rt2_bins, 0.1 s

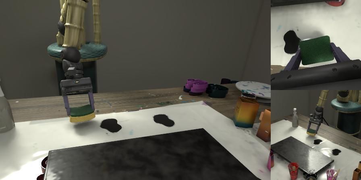R 575 128 59, 52 20 -83, 37 -93 0, 79. Camera 1209 247 402, -92 13 -38, 12 99 4

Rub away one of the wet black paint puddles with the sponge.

0 127 146 125 128 128 130 73
